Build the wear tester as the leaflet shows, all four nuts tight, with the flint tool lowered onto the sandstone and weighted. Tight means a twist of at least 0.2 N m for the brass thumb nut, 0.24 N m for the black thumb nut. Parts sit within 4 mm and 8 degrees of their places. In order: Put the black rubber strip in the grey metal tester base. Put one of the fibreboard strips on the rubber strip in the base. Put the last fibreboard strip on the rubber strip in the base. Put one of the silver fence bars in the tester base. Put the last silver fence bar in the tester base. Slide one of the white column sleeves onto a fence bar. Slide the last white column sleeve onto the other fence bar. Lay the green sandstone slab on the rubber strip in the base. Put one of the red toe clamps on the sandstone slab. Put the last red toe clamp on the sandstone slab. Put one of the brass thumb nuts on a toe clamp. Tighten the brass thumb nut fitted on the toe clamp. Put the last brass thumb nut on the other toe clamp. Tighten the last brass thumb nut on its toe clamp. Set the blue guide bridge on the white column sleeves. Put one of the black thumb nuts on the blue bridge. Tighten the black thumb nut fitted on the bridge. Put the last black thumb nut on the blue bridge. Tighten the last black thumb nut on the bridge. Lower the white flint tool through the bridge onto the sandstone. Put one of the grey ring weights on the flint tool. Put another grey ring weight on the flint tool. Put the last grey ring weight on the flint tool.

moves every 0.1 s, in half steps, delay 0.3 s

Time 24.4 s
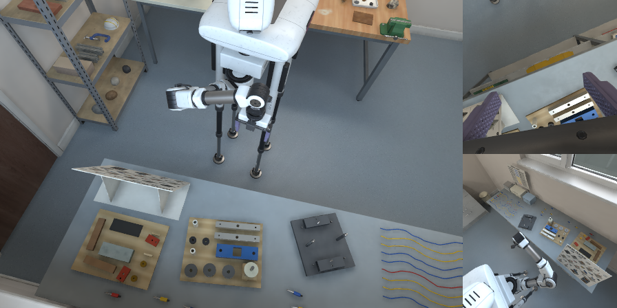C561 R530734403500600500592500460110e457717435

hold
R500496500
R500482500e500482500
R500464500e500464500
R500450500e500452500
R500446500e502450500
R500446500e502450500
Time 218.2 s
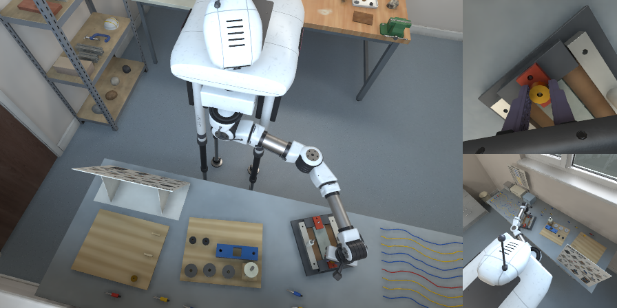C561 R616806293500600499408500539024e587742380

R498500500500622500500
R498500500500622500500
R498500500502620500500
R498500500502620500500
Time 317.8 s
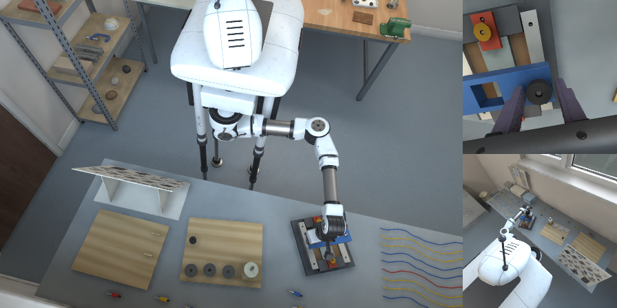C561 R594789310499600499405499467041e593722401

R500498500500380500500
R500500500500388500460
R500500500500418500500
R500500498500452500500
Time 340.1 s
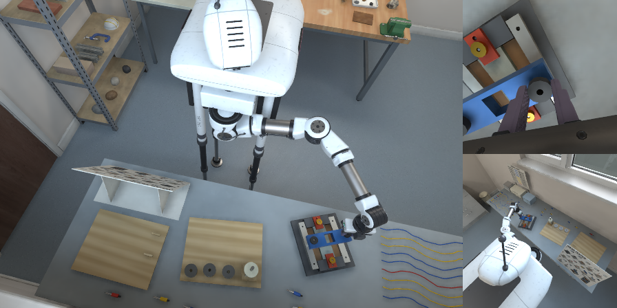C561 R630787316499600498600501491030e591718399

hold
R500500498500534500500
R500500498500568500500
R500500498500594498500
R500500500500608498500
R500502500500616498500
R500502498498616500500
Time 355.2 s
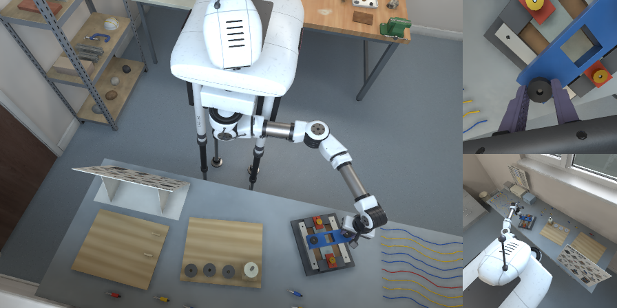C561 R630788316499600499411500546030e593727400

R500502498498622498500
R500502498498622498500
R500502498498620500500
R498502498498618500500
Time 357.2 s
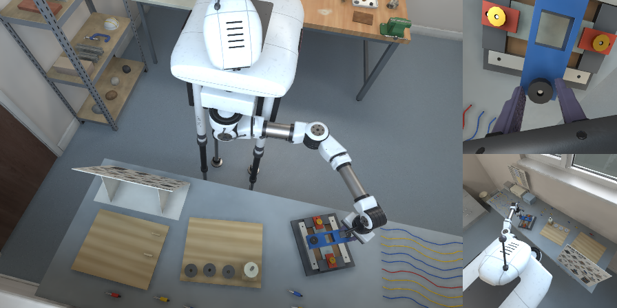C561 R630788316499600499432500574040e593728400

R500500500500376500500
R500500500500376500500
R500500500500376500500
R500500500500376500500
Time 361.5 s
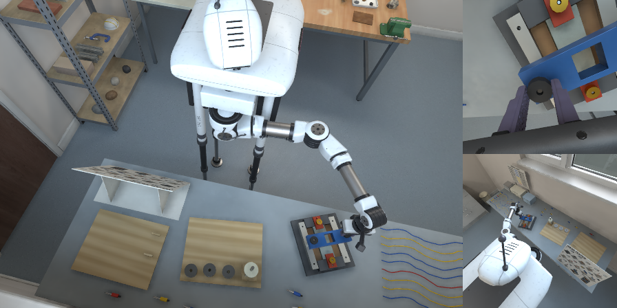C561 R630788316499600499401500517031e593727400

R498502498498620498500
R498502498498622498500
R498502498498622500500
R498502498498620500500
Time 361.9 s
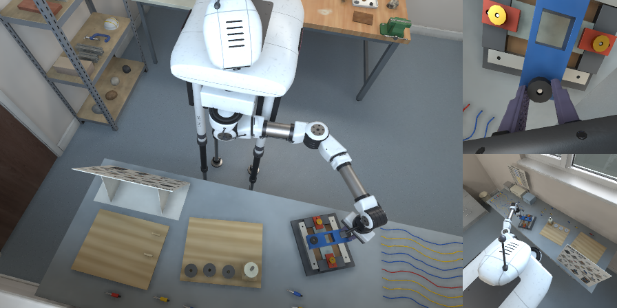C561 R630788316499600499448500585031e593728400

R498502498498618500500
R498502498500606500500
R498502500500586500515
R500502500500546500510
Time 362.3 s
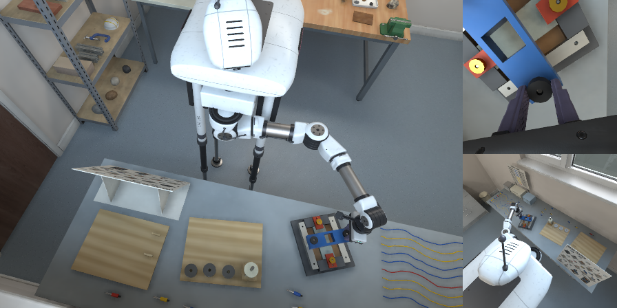C561 R630788316500600499531501595031e593729400

R500502500500506500500
R500502500500462500500
R500500500500430500500
R500498500500404500500
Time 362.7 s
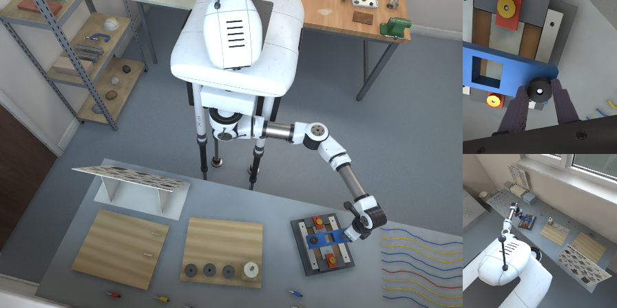C561 R630788316499600499579501561031e593730400

R500498500500390502500
R500500500500382502500
R500500500500380500500
R500500500500382500500
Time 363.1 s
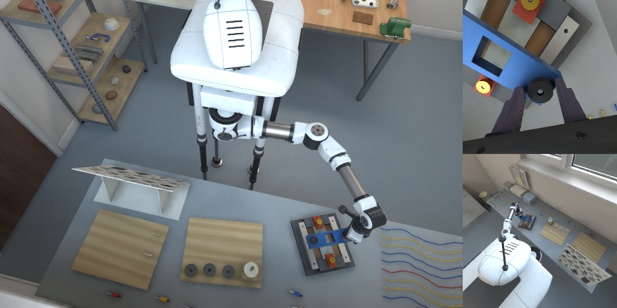C561 R630789316500600499546501589041e593730400

R500500500500382500500
R500500500500380502500
R500500500500380502500
R500500500500382500500
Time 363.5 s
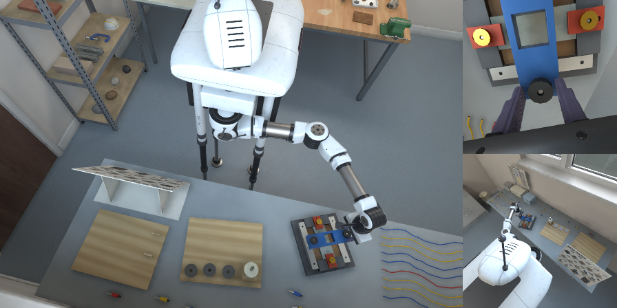C561 R629788316499600499464501593041e593728400

R500500500500382500500
R500500500500382500500e500500500
R500500500500380502500
R500500500500380502500
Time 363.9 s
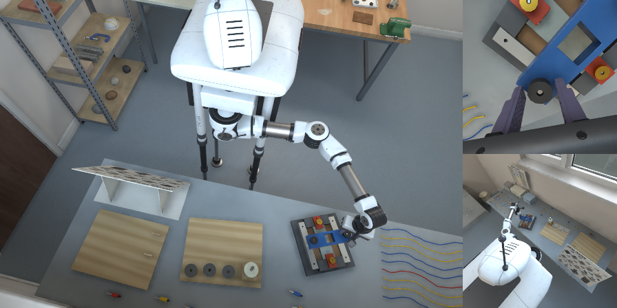C561 R630789316499600499406500535041e593727400

R500500500500380500500
R500500500500382500500
R500500500500382500500
R500500500500382500500
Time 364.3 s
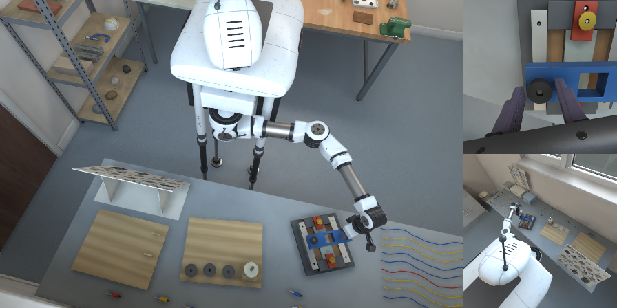C561 R630789316499600499412498452041e593726400

R500500500500380502500
R500500500500380502500
R500500500500388500460
R500498500500418500500
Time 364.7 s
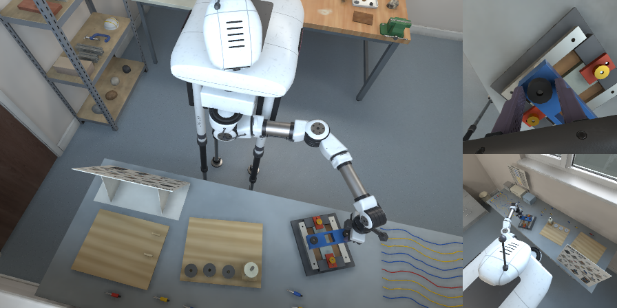C561 R630789316500600498478498402041e593724400

R500500500500452500500
R500500500500480500500
R500500498500494500500
hold
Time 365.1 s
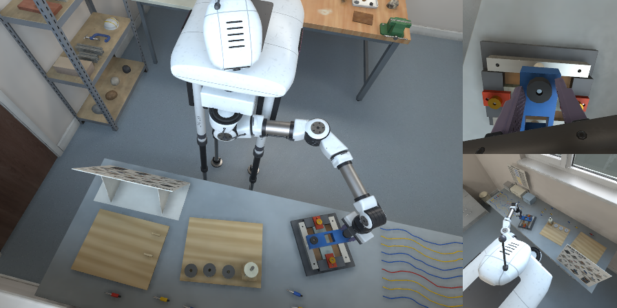C561 R630788316500600498551499414038e592722399

hold
hold
hold
R500502498500534500500
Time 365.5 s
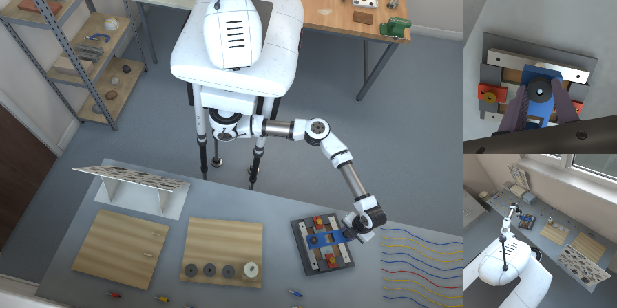C561 R630788316500600498559499419031e592722399

R500502498500570500500
R500502498500594500500
R500502498500606500500
R500502498500612500500
R500502498500614498500
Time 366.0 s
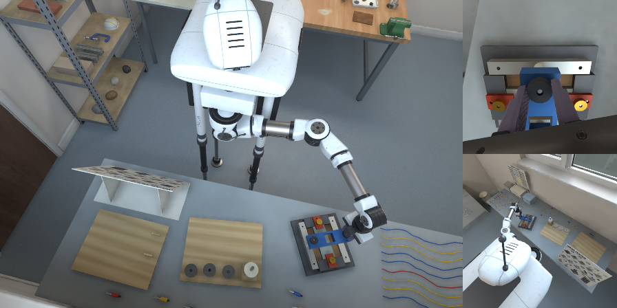C561 R630788316499600498532499405031e592723399

R500502498500614498500
R500502498500614498500
R500502498500614498500
R500502498500614498500
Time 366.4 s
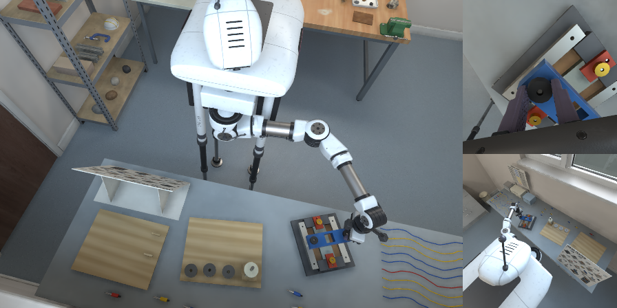C561 R630788316499600499455498411031e593724399

R500502498500614498500
R500502498498614498500
R500502498498614498500
R500502498498614498500
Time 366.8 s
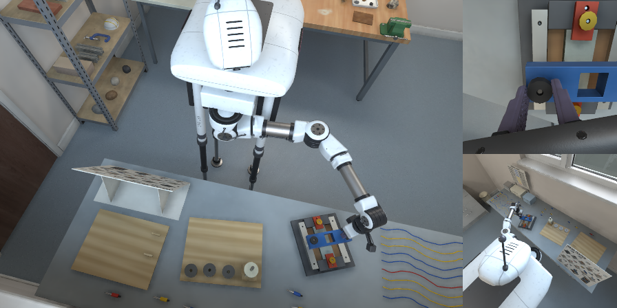C561 R630788316499600499405499470031e593726400

R500502498498612498500
R500502498498610498500
R500502498498596498500
R500502498498580498500
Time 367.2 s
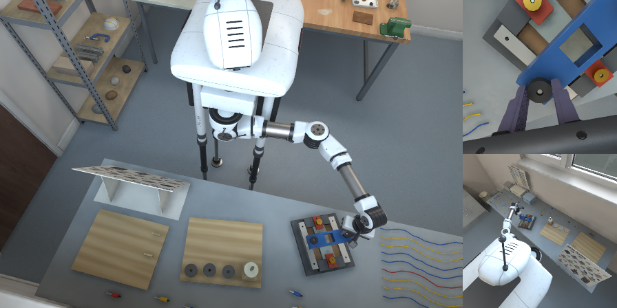C561 R630788316499600499412499548031e593728400

R502502500500558498500
R502502500500538500500
R502502500500520500500
hold
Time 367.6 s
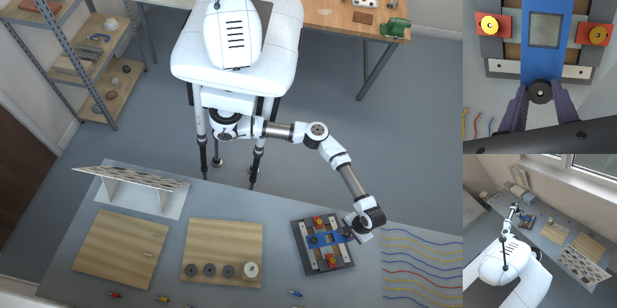C561 R629789316499600499458501591031e593729400

hold
R502502500500504498515
R502502500500504498514
hold
hold
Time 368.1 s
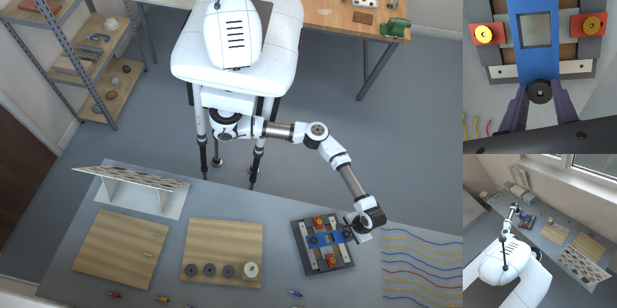C561 R629789316499600499468501595030e593729400

hold
R502500500
R500496500
R492482497
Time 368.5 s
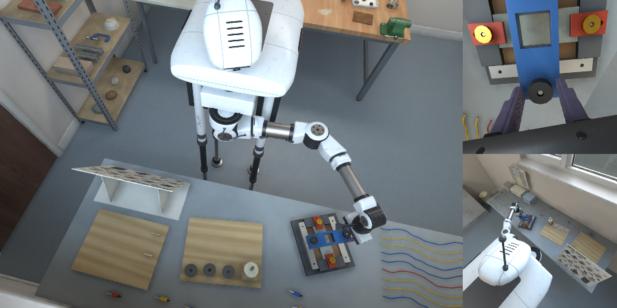C561 R629789316499600499469501595045e593729400

R479464492
R448456483500502500500
R415458474500504500484
R393466464500504500500
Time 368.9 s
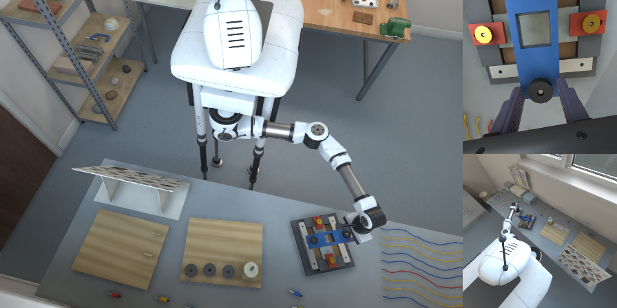C561 R629788316500600499469501595044e593728400

R383472460500504500500
R379480459502506502500
R377482459502506502500
R377484459500504500500
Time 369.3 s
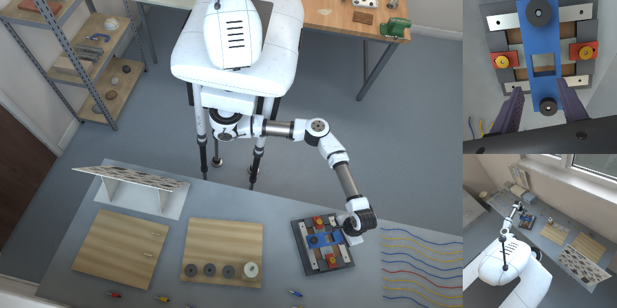C561 R614779311500600499471501596039e592723400

R377484459500504500500
R377482459500506500500
R377482459
R377484459502504500500
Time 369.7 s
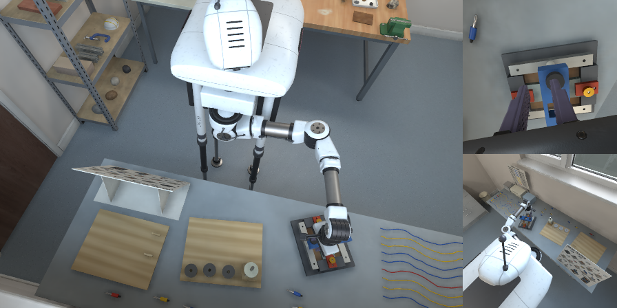C561 R588775303500600499475501597028e590719394

R379484459502506500500
R379484461
R383484462500504502500
R396486466500504502500
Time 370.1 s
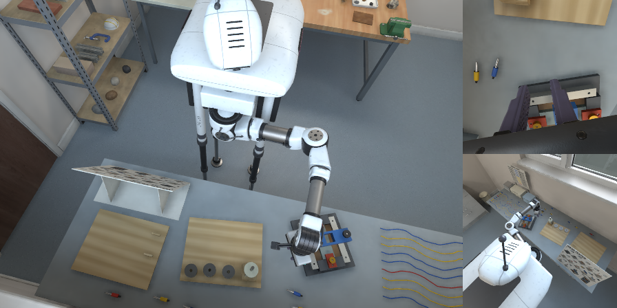C561 R563771294500600500478500597028e586716382

R414488471500504500500
R439492480
R460494487500502500500
R483498493
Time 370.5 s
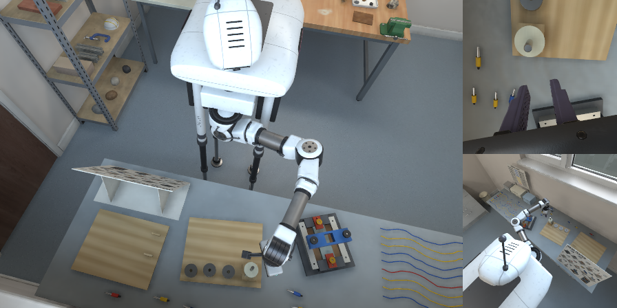C561 R539768287500600501481499598028e578713368

R494500497
hold
hold
R500524502497502504500
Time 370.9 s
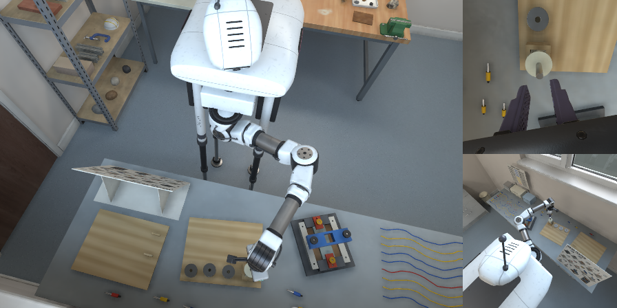C561 R529767284500600501483499598028e573712362

R502548502495502505500
R502564502495500505500
R500564500495500503500
R498564500
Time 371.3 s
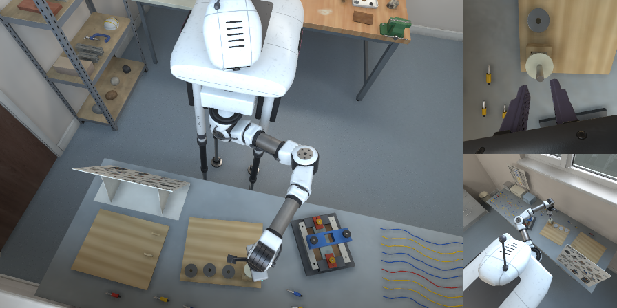C561 R529770284499600500483500599028e574713363

R498562498
R498550498
R498536500
R498518500
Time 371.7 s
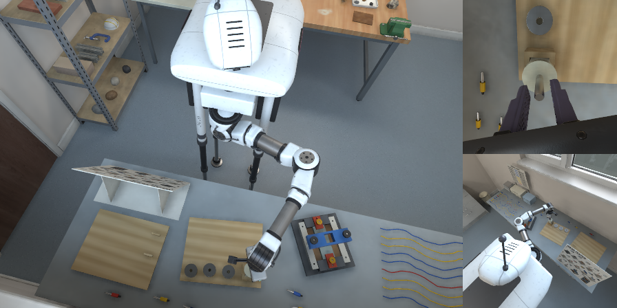C561 R529783284497600497483502599028e577720364

R500508500
hold
R500500500500500500472
hold
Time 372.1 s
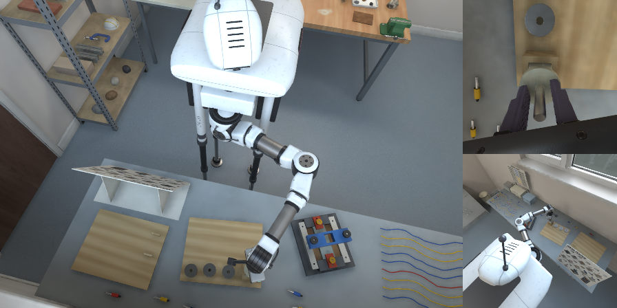C561 R529790283497600497483502599028e577724363

hold
hold
hold
hold
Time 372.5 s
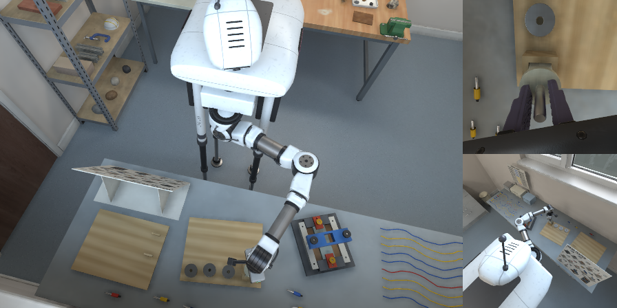C561 R529790283497600497483502599016e577724363

R500496500
R502476500
R502450502
R504430503
R502424502
R502438500
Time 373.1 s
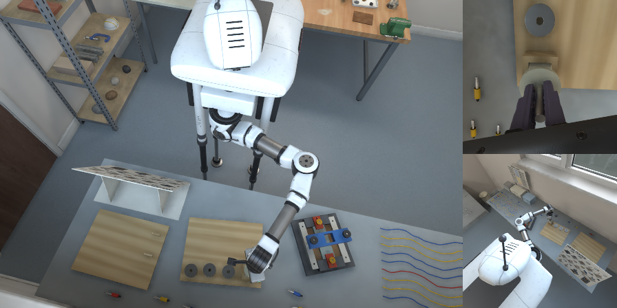C561 R529788283497600497483502599012e577724363

R502456500
R502478500
hold
hold
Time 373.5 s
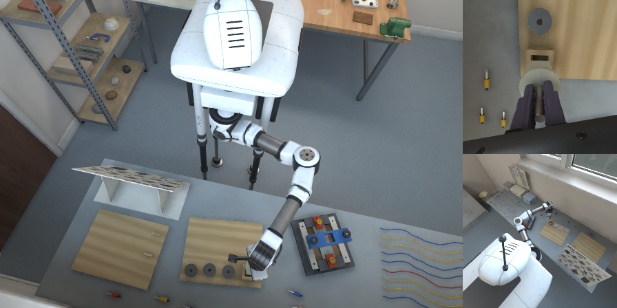C561 R529775284497600497483502599012e576717365

hold
R517494507500498500500
R542486515500496500500
R573474526502494500500
R596468534502492500500
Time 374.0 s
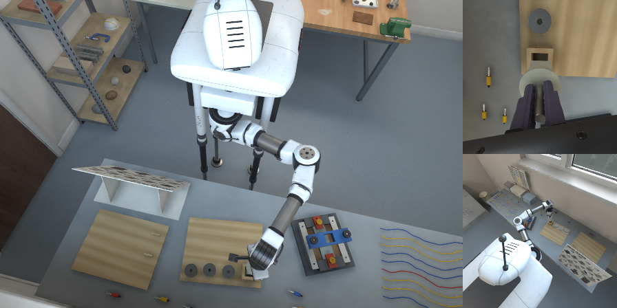C561 R530772284497600497483502599012e576716365

R609464539500490500500
R615462542500488500500
R617462542502488498500
R617462542502488498500
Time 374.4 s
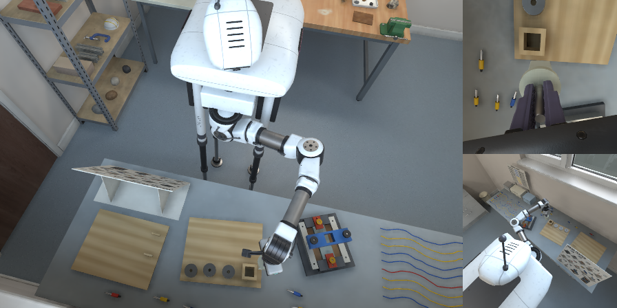C561 R543768289497600498480501598012e581714373

R617462542502488498500
R617462542502488500500
R617464542500490500500
R617468542500490498500
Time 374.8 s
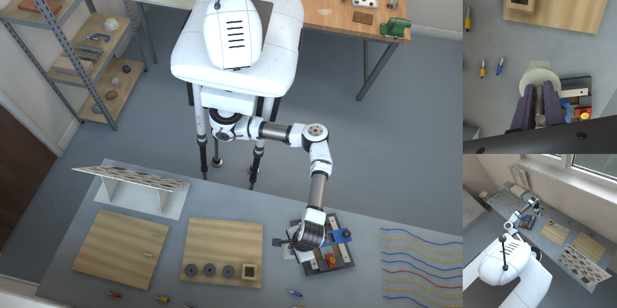C561 R567760297497600498471501596012e586711387

R617478542502488498500
R611492541502488498500
R590520533500492498500
R563540523500494498500
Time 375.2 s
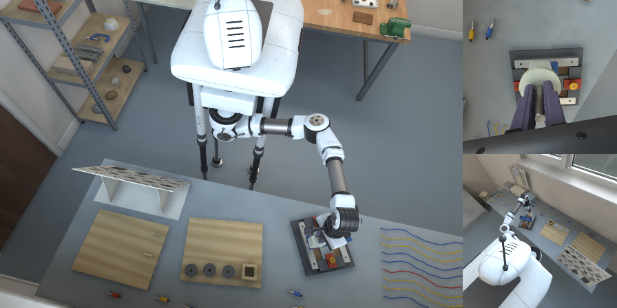C561 R591753306498600498464501593012e588710396

R533544512
R512534504
R500518500
hold
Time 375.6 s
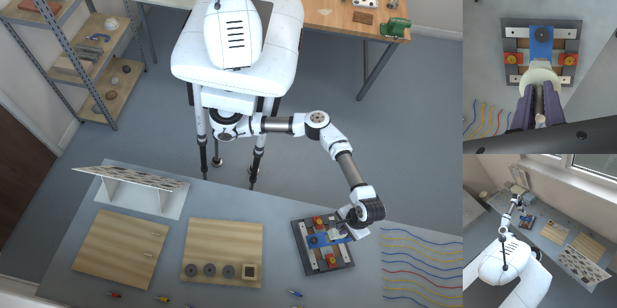C561 R610756313498600499458500591012e590712400

hold
hold
R500502500
R500506500
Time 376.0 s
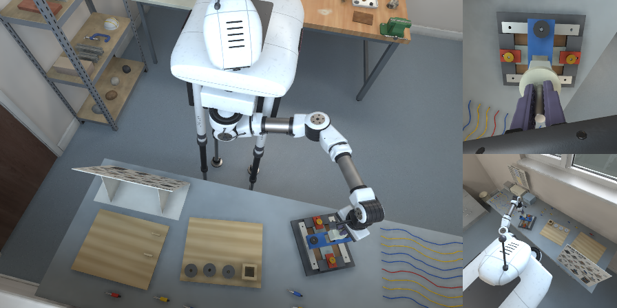C561 R612761313499600499458500591012e591714401

R500510500
R500510500
R500510500
R500510500
R500512500
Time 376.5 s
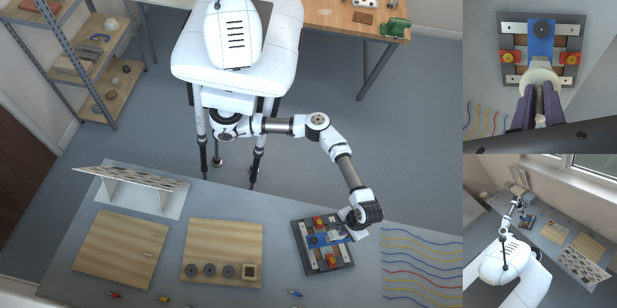C561 R612762313498600499458500591012e591715401

R500512500
R500510500
R500510500
R500510500
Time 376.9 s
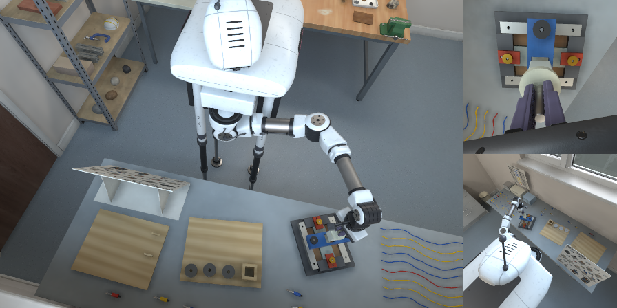C561 R612765313498600499458500591012e591716401

R500510500
R500510500
R500512500
R500512500
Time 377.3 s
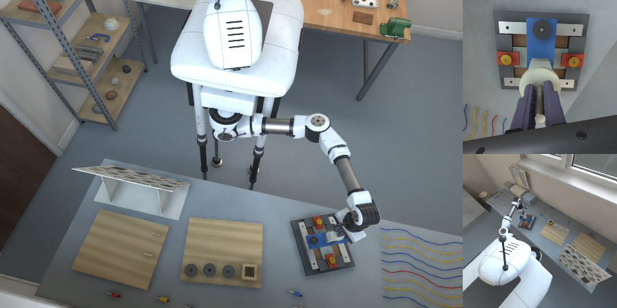C561 R612767313499600499458500591012e592717401

R500510500
R500510502
R500510502
R500510500
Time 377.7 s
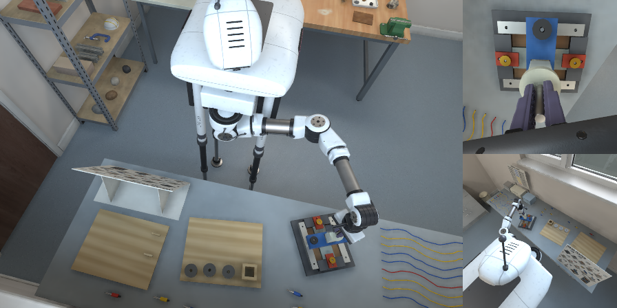C561 R612770313498600499458500591012e592719401

R500510500
R500508500
hold
hold
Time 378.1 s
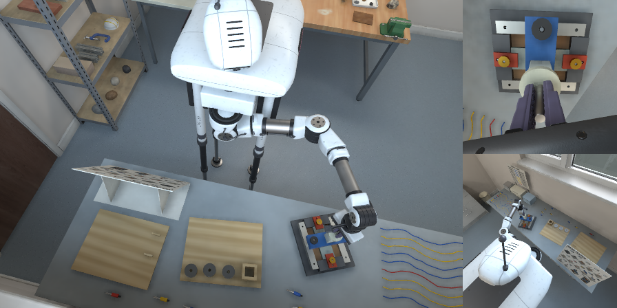C561 R612772313498600499458500591012e592720402

hold
R498518500
R498536500500502500500
R500540500
R500528500
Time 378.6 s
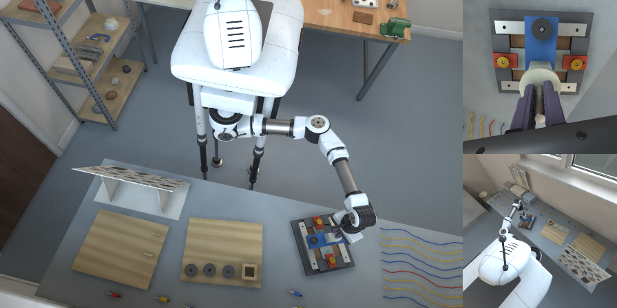C561 R612773313498600499458500591012e592720402

R500518500
R500512500
hold
hold
